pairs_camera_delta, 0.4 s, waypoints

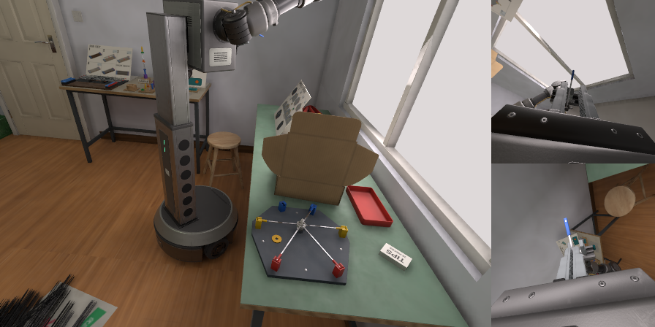R 54 -765 1431, -21 12 97, -18 97 -16, 3. L 8 -757 1516, 87 6 -49, 16 -97 17, 22. Base. Camera 1395, 7 -85 -52

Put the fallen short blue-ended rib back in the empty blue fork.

R: position x=+1 y=+0 z=-1 grip=-2 | L: position x=+1 y=+0 z=-1 rotation rx=+0.1 ry=-0.1 rz=+0.0 | base forward=+68 left=-8 turn_left=-14.1
